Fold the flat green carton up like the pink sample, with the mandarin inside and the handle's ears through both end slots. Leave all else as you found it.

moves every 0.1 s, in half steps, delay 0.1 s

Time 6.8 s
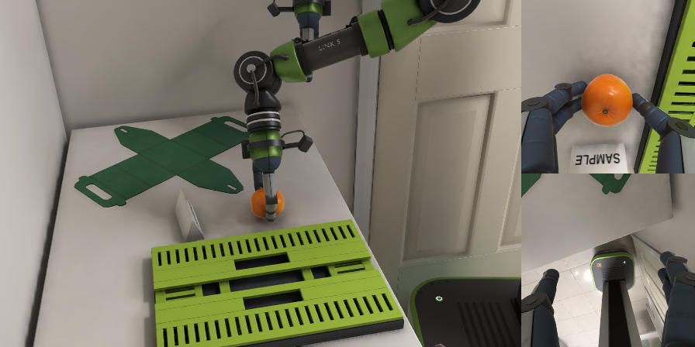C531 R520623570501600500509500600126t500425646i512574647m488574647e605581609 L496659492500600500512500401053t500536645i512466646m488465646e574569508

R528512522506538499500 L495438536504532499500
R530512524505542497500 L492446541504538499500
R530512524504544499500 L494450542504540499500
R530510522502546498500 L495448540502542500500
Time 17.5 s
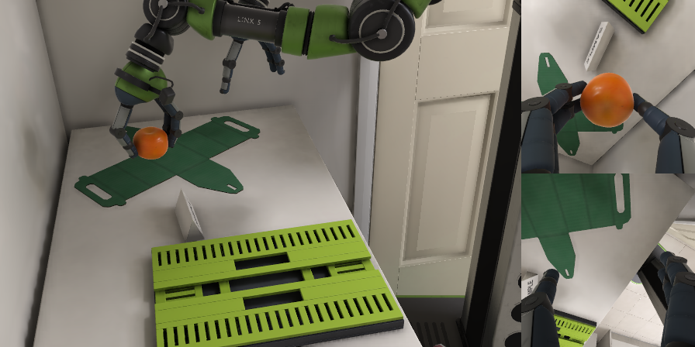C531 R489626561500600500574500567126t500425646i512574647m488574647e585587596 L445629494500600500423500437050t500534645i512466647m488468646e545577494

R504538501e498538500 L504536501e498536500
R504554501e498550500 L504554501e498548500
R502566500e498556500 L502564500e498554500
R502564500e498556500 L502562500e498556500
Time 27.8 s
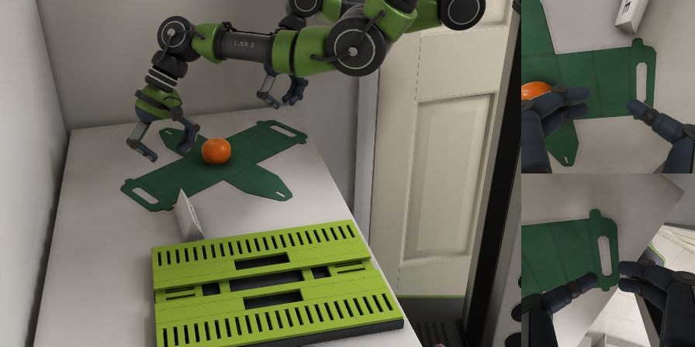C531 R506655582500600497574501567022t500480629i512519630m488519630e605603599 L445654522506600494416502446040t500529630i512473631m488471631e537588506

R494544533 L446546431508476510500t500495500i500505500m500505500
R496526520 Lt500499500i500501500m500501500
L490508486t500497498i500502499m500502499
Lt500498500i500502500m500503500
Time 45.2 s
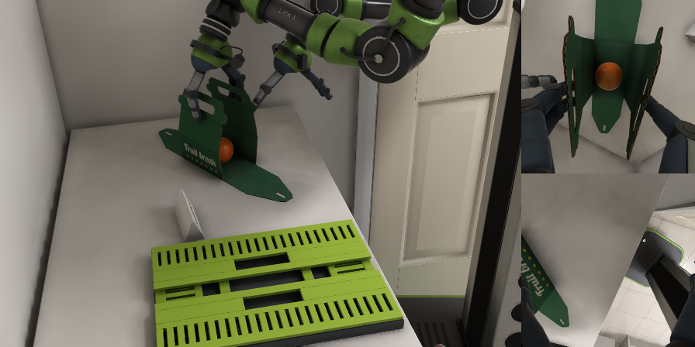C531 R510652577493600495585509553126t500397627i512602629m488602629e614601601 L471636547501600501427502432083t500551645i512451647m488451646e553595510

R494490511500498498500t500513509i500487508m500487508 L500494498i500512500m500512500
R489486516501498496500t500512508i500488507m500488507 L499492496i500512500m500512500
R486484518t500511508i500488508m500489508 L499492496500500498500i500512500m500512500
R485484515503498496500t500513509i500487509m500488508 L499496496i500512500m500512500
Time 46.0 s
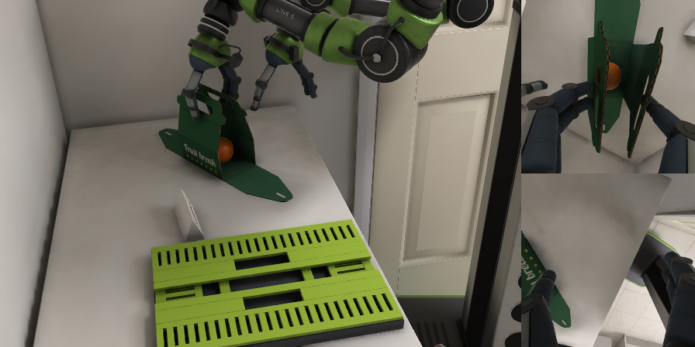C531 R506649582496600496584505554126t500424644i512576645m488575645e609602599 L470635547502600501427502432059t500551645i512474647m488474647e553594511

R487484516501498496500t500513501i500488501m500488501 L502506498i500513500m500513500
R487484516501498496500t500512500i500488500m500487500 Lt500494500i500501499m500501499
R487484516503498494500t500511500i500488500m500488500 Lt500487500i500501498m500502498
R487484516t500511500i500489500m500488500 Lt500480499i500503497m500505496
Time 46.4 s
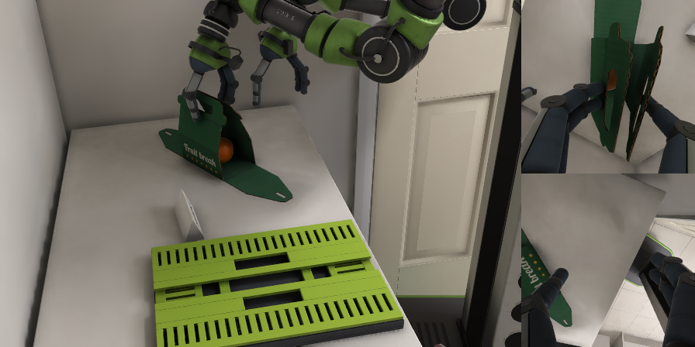C531 R504646584499600496583503555103t500440646i512560647m488560647e605603599 L470636547502600502427503432047t500548645i512484647m488484646e553595510

R487484516503498496500t500511500i500488500m500488500 Li500508496m500507497
R491488513t500511500i500488500m500488500 Lt500485497i500514496m500513496
R497494506500498498500t500511500i500488500m500488500 Lt500489498i500514497m500514497
Rt500511500i500488500m500488500 Lt500490498i500512498m500513497
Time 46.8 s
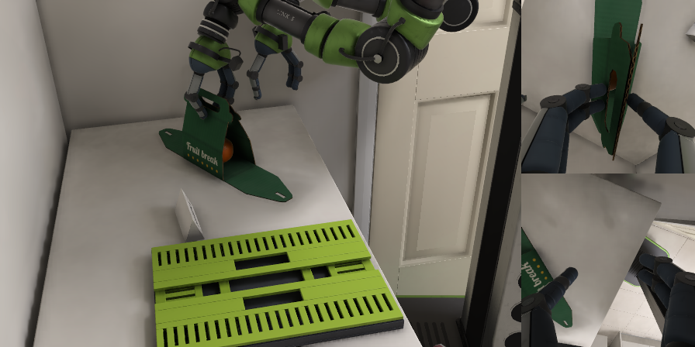C531 R502644587501600497583501556076t500453646i512546647m488546646e601603598 L470637547502600502427503432023t500531644i512491644m488491643e553595510

Rt500511500i500488500m500488500 Lt500491498i500510498m500510498
Rt500512500i500488500m500488500 Lt500490498i500509498m500509498
Rt500512500i500488500m500488500 Lt500490498i500508498
Rt500513500i500488500m500488500 Lt500490498i500508498m500508498
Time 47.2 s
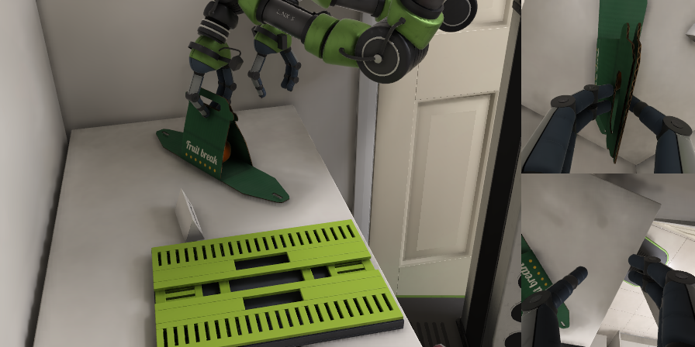C531 R502644587501600497583500556049t500466646i512532647m488532647e601603598 L470637547502600502427503432009t500526643i512499644m488499643e553595510

Rt500513500i500488500m500488500 Lt500490498i500508498m500508498
Rt500505498i500497499m500497499 Li500508498m500508498
Rt500503500i500498500m500498500 Lt500491498i500508498m500508498
Rt500504499i500497500m500498500 Lt500491497i500508497m500508497
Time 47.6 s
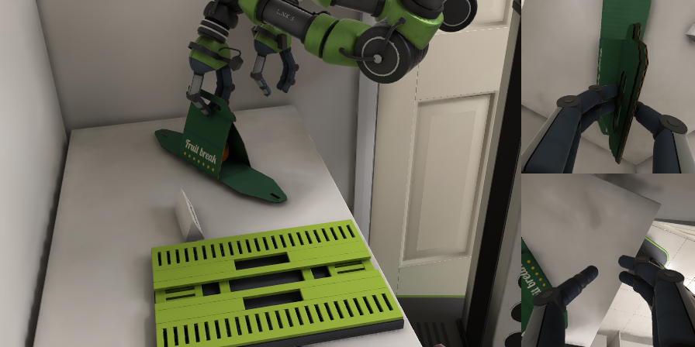C531 R502644587501600497583500556027t500478645i512522646m488522646e601603598 L470637547502600502427503432000t500521643i512504644m488503643e553595510

Rt500510497i500492498m500493498 Lt500490497
Rt500501500i500499500m500499500 Lm500508497
Rt500505499i500496499m500496499
Rt500497502i500501501m500500501 L502494498t500487496i500508496m500509496
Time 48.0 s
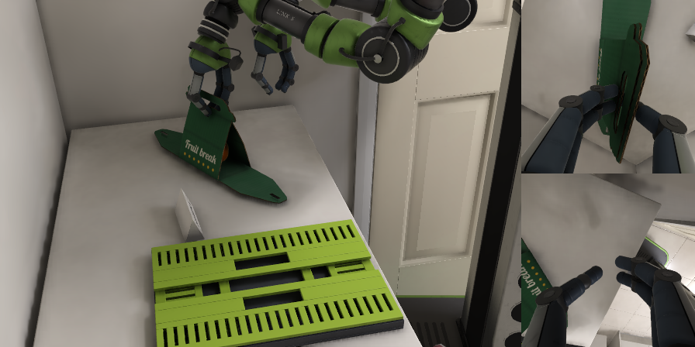C531 R502644587501600497583500556018t500483644i512518646m488518646e601603598 L470637547502600502427503432000t500521643i512505644m488505644e553595510

R502498498500486500500t500503499i500497499m500497499 L502472498t500480492i500513492m500513492
R502498498500472500500t500497501i500501501m500501501 L505444497t500479492i500514492m500514492
R502498492498468500500 L519430477500496500500t500479491m500514491
R503498482498470500500i500501501 L539432455500492498500i500514491
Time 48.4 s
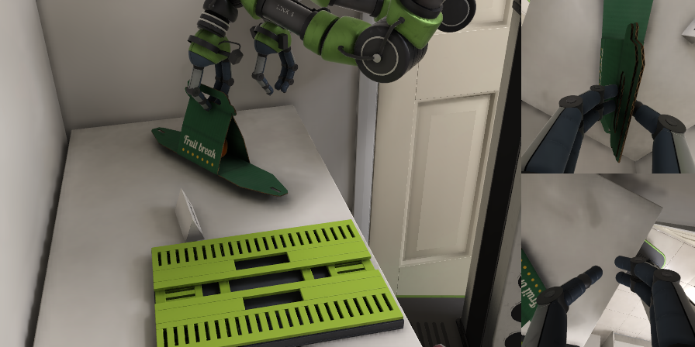C531 R502644587502600497578500563017t500483645i512517646m488517646e600603598 L470632547502600502427503432000t500520643i512505644m488505644e553594510

R502498470496476497500 L558452430500488498500i500515491
R499498461496480497500 L571468416500486500500
R478500455495482495500 L579484405500484500500
R451500456493482493500 L582492402500482500500
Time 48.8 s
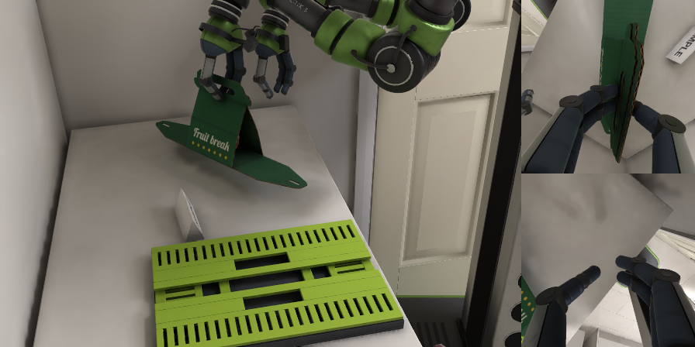C531 R501644583503600496568501573020t500481645i512518647m488518647e597603598 L479624536502600503431503427000t500520643i512505644m488505644e558597506

R413502463492486490500 L567498417498486500500
R384502476492490490500 L550500442498490498500
R365504484492494490500 L526500468
R358502487492498490500
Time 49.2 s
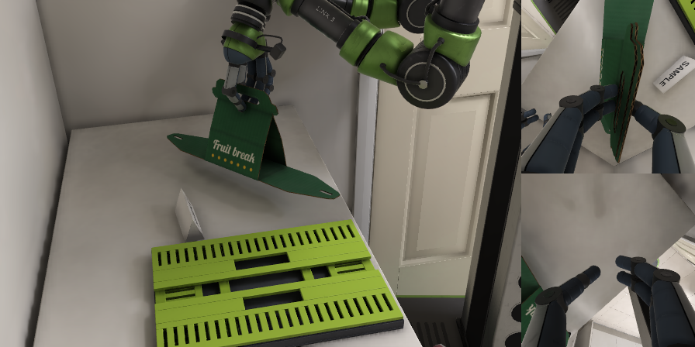C531 R488645577509599492563500578020t500481645i512518647m488518647e582603598 L489624524502600503437503422000t500520643i512505644m488505644e568601498

R357502479492498490500 L507498495500498500500
R362502467492500490500
R367502452491500492500
R374504437493500493500
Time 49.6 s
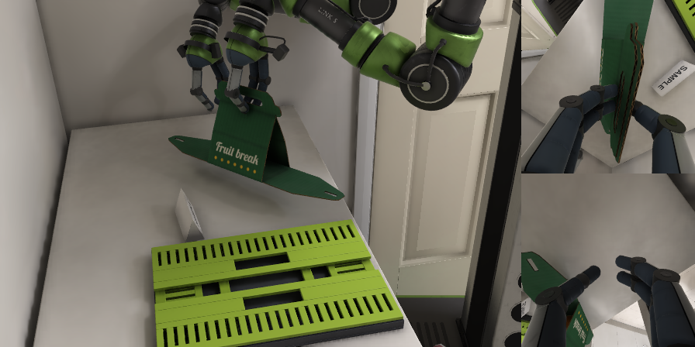C531 R465646573516598488562500579020t500481645i512518647m488518647e557597597 L490624523502600503438503422000t500520643i512505644m488505644e570602497

R383508429493500493500 L502498498
R395518429493500495500
R424540449
R456566473
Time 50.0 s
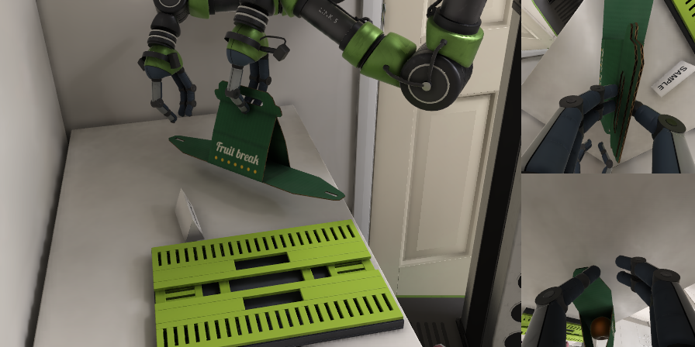C531 R446648562520597484561500579020t500481645i512518647m488518647e534583593 L490624523502600503438503422000t500520643i512505644m488505644e570602497

R492578486
R517574485
R540552473
R552528463 L502500500
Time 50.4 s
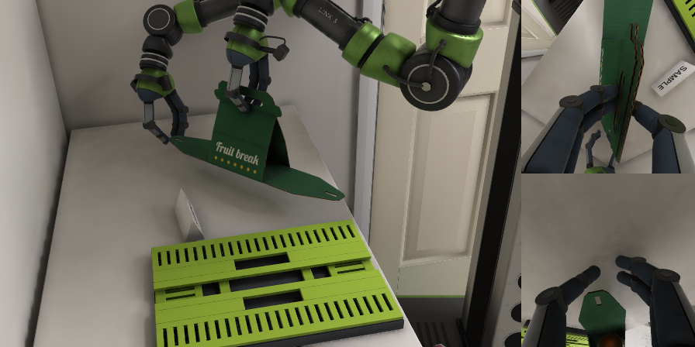C531 R443659559520596483562501579020t500481645i512518647m488518647e524574591 L490624523502600503438503422000t500520643i512505644m488505644e570602497

R552510463 L502514498
R544500470 L502534498t500480492i500516490m500515491
R528496479 L502556498
R519492487 L502572500
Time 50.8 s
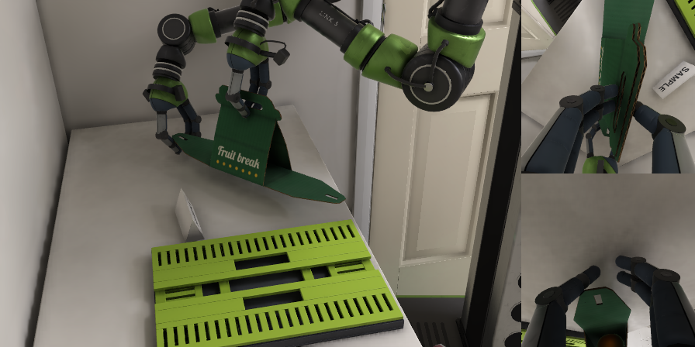C531 R451662554520597483562501579020t500481645i512518647m488518647e532582589 L490627522502600503438503422000t500520643i512505644m488505644e570602496

R514476490 L500570500
R516456489t500499500 L502558500
R523442484 L502538500
R528434481 L504524501
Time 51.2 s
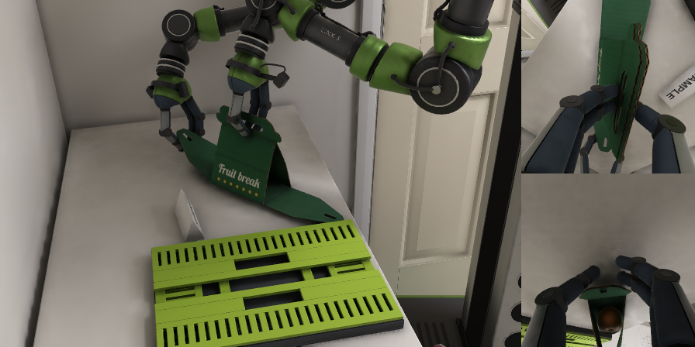C531 R453658552520597483562501579020t500481645i512518647m488518647e536585589 L490637522502600503438503422000t500520643i512505644m488505644e573602495

R537436475500500498500 L504518501
R540440471
R546452464
R551466459
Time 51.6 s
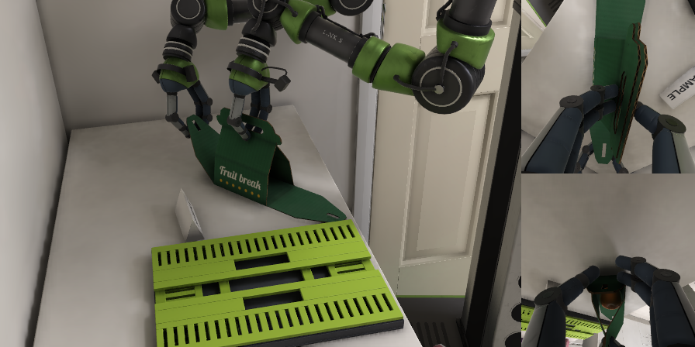C531 R458648548520597483562501579021t500480645i512518647m488518647e542589588 L490638523501600503438502422000t500520643i512505644m488505644e574602495

R558482454m500499500
R560494454
R545500466 L504510501
hold
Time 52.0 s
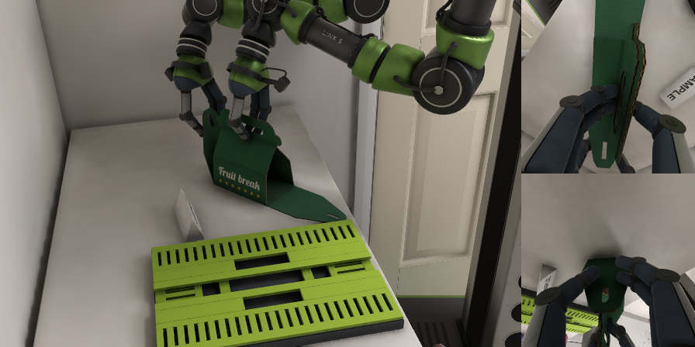C531 R467645541520597484562500579020t500480645i512518647m488518647e549593587 L490639522501600502438502422000t500520643i512505644m488505644e574602495

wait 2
R502500498m500501500
hold
L506512501496500501500
R500498498500502500500 L507516505488500510500
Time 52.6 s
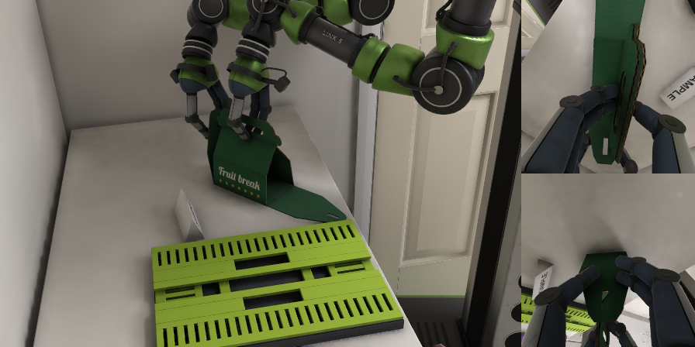C531 R469645539520596484562500579020t500480645i512518647m488518647e552594586 L490639523501600502438502422000t500520643i512505644m488505644e574603495

R499498496500504500500 L511520508479502516500
R499498494 L512522510473502521500
R499498494500504502500 L512522510474502519500
L509518508483500513500
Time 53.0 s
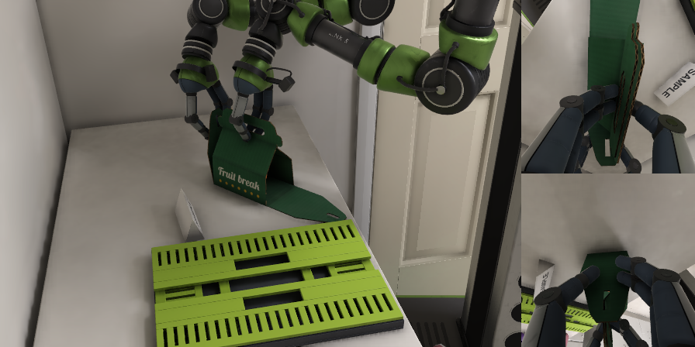C531 R469645539520596483563500578021t500480645i512518647m488518647e552594586 L490640523493600493438490422000t500521643i512505644m488505644e576603495

Lt500481493i500514492m500513493
Lt500484494i500511493m500510494
hold
Lt500482493i500512492m500511493
